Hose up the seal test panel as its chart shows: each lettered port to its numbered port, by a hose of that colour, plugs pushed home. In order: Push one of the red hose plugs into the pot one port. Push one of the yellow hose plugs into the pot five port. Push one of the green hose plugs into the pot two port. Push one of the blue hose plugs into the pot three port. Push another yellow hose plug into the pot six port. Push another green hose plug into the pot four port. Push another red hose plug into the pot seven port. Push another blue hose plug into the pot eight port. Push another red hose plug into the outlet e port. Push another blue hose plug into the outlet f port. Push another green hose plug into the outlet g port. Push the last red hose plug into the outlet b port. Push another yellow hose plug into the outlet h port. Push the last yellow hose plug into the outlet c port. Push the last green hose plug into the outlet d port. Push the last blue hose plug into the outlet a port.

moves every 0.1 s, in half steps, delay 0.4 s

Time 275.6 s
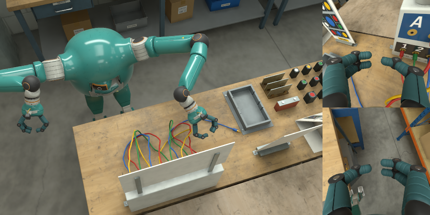C560 R360826404487582444402482496018t500482629i512517631m488517630e300803455 L563833404560561448424522439019t500518630i512483631m488483631e551794506

L571570544500482498500
L568568543500484498500
L567566543500484498500
L564564540500484498500
L549548531500488498500
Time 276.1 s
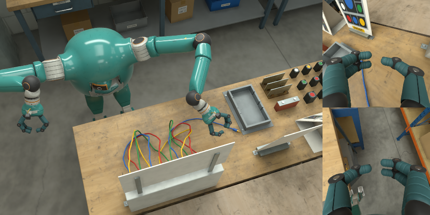C560 R360826404487582444402482496018t500482629i512517631m488517630e300803455 L584849417570559459437524426019t500518630i512483631m488483631e555800512

L532534521500492498500
L515516511
L505506503
hold
hold
